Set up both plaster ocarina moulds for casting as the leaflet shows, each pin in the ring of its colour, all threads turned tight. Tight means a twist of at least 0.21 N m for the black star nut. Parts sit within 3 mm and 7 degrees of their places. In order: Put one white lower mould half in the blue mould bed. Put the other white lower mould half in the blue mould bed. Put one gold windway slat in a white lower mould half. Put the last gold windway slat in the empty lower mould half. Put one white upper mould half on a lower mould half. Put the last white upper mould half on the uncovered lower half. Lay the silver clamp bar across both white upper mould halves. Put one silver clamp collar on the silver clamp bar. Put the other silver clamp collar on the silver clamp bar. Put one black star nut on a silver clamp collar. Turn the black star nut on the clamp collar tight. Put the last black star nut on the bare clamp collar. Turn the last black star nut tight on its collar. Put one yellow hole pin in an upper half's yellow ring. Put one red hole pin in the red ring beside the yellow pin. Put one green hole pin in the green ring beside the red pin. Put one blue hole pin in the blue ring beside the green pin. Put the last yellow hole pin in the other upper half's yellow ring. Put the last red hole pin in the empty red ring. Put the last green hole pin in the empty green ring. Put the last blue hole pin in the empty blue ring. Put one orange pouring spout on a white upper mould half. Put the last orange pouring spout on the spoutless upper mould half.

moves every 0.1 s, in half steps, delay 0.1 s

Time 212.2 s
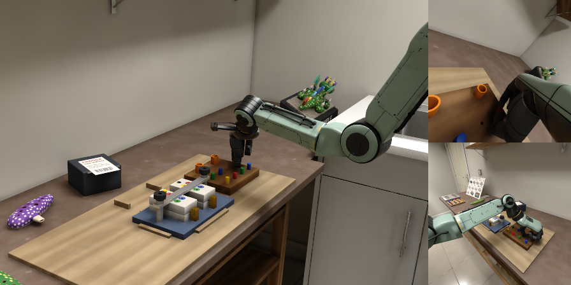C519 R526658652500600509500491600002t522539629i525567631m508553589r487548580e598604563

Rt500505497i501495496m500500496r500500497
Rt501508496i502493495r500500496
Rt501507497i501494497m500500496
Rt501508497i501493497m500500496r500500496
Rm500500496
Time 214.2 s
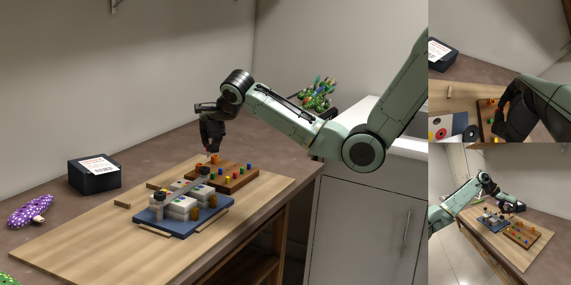C519 R502634614497600509466491594001t522540628i525566630m508554575r487552568e594605552

R446502412498476500500
R446506412498478500500
R444508412498478502500
R446514414498476502500
R448522417498478500500
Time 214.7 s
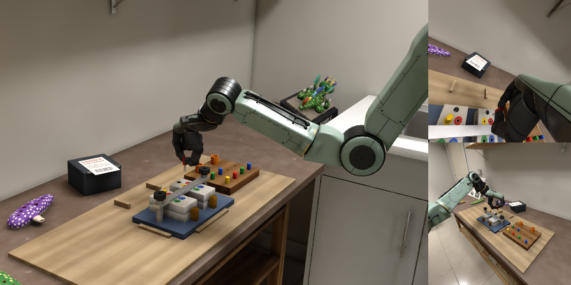C519 R487635589496600508447491584001t522540628i525566630m508554575r487552568e590604545

R461532436498482500500
R475536457498488500500
R488528479
R496518496500498502500
R500512500
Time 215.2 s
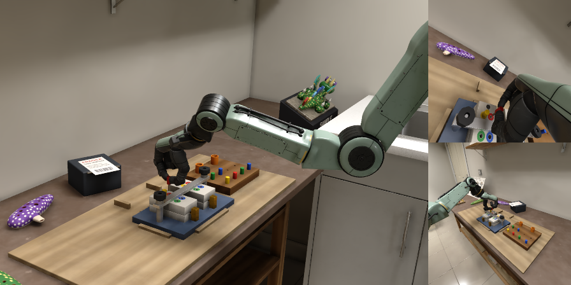C519 R478643576495600507437492577001t522540628i525566630m508554575r487552568e588603541

R502510500
R502510500
R500510502
hold
R500500500
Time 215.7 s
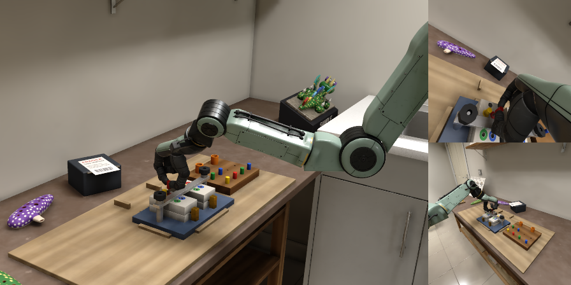C519 R479646576495600507437492577001t522540628i525566630m508554575r487552568e589604541

hold
hold
R500508500
R500518500
R500520500
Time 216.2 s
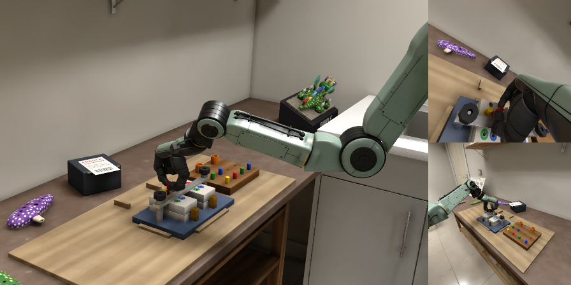C519 R479647576495600507437491577001t522540628i525566630m508554575r487552568e589604541

R500516500
R500510500
hold
hold
Rt501504499i501496499
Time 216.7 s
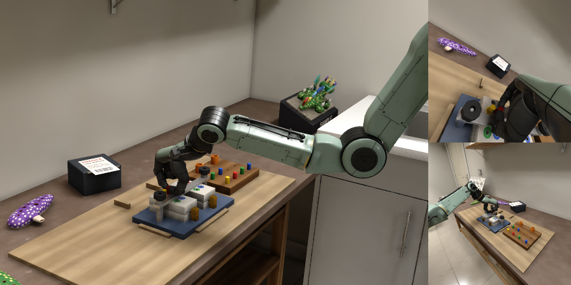C519 R479650576495600507437491577001t522540628i525566630m508554575r487552568e589604541

Rt500500501i500499500
Rt500499500i500501500
hold
Rt500498500i500501499
Rt500498500
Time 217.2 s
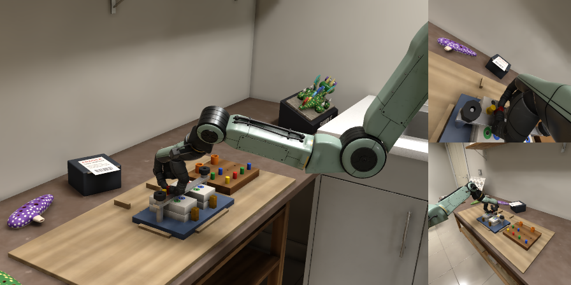C519 R478650576495600507437491577002t521540627i525568631m508554575r487552568e589604541

Rt500493501i499505499m500500501r500500501
Rt500489502i498512499m500499506r500498505
Rt501488501i498513500m500498509r500499506
Rt501488502i499508501m500498509r500499506
Rt501490502m500500507r500499506
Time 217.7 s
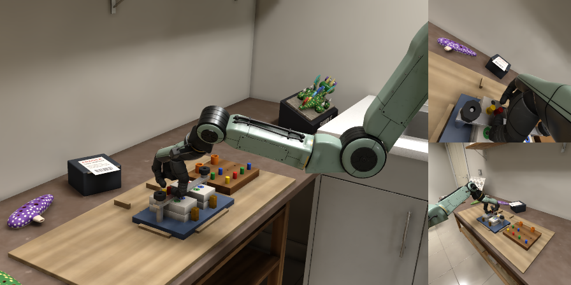C519 R478649576495600507437492577017t522530627i523581630m508552583r487550573e589604541

Rm500501505r500498505
Rt501496501r500499504
Rm500500502
Rt501499501
hold
Rt501500501
Rt501501501
hold
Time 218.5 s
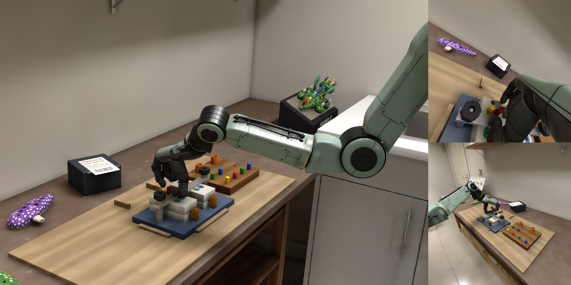C519 R479649576495600506437492577022t522526628i523582631m508552589r487549580e589604541

Rt501501501
Rt500501502
Rt500501502
Rt500501502
hold
R500500502
R500488502
R505470511500506500500
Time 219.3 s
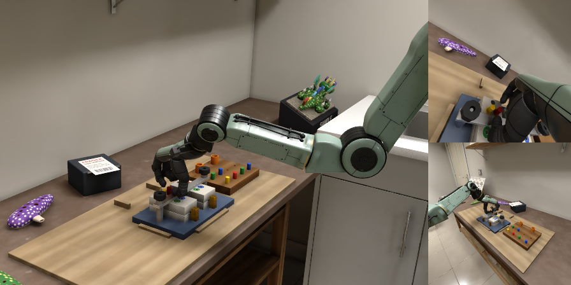C519 R479649576495600506437492577020t523528630i523582631m508552589r487549580e589604541

R517454528500512500500t500501500
R532452551500520502500t500502499
R544460569500528500500t500503499
R549468579500534500500
R550474585502536500500
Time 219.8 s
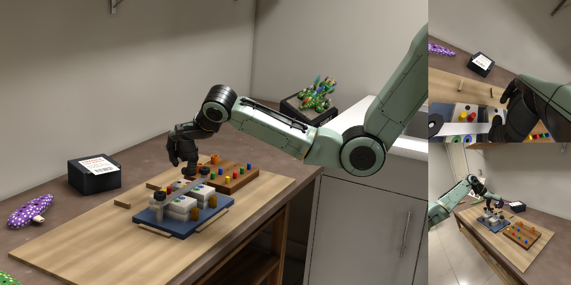C519 R487638589495600507452492587018t523530629i523582631m508552589r487549580e590604544

R552486585502536498500
R552494585502536498500
R552508585502536498500
R550524583500534498500
R545544573502530500500
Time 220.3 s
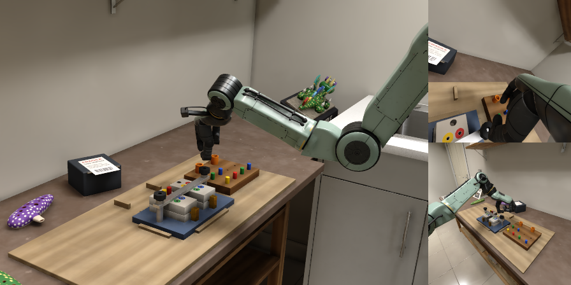C519 R501637612498600508484492598017t523531629i523582631m508552589r487549580e590603550

R535564556502524500500
R524568537502516500500
R512556519
R502538504502502500500
hold
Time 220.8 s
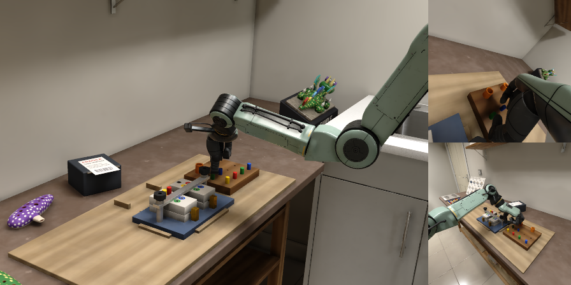C519 R508652624500600509500491600017t523531629i523582631m508552589r487549580e591603554

R500502498
hold
hold
hold
R500510500t499502500i500496500
R500520500t500504500i501495500
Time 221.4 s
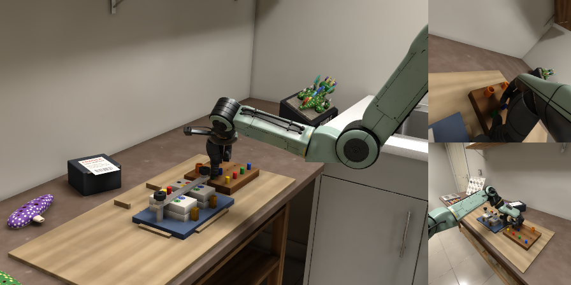C519 R508653623500600509500491600017t523531629i523582631m508552589r487549580e591603553

R500524500t500504500i501495500
R502522500t500503500i501495500
R502512500t500502500i500495500
R500504500t500502500i500495500
Rt500503500i501495500
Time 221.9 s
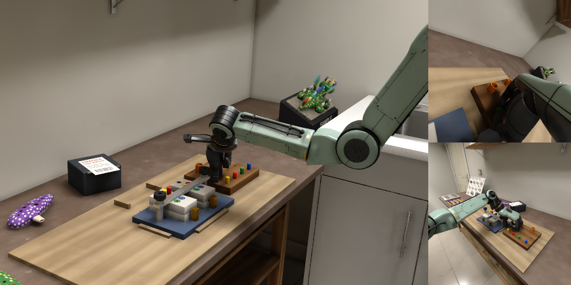C519 R508658623500600509500491600009t522535629i524574631m508552589r487549580e592604553

Rt500503500i501495500
Rt500503500i501495500
Rt500503500i500495500
Rt500500499i500499499
Rt500502498i500497498m500500499r500500499
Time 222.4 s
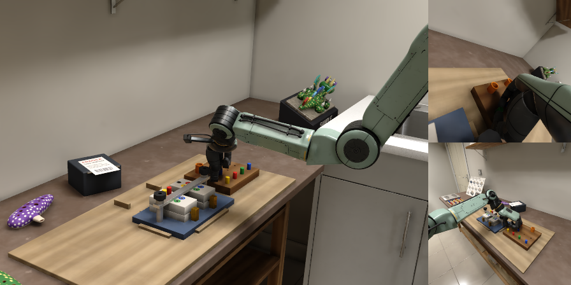C519 R508658624500600509500491600002t522539629i525567631m508552589r487549580e591603553

Rt500506497i501495497m500500496r500500496
Rt501508496i501493496
Rm500500496r500500496
Rt501508497i501492497m500500496r500500497
Rm500500496r500500497
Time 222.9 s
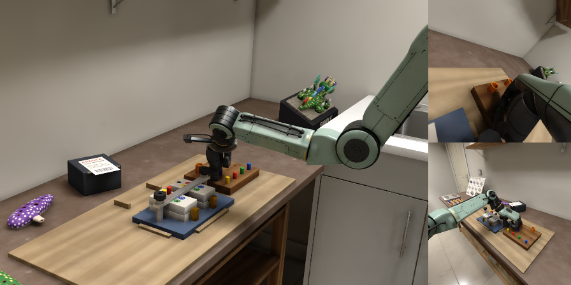C519 R508658623500600509500491600000t522540628i525566630m508552585r487549576e591603553

Rm500500496r500500497
Rm500500496r500501497
R500496500
R500476500m500500497r500501497
R500452498
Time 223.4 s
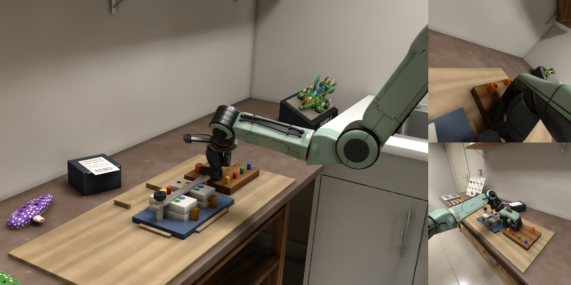C519 R508658624500600509500491600000t522540628i525566631m508553579r487550571e591603553

R497432492m500501498r500501498
R492420481
R483422458m500501498r500502499
R472432435498500498500
R464450417
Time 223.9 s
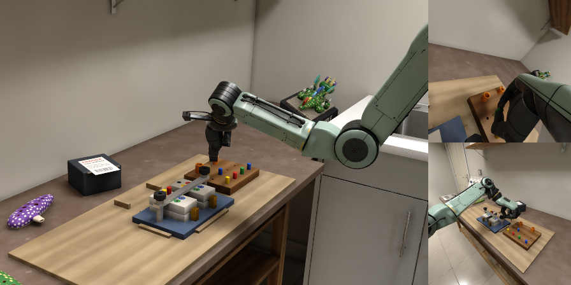C519 R506640619499600510500490600001t522540628i525566631m508554576r487551568e590603552

R461468408
R461486404500502498500
R461496404
R461506402
R461512402
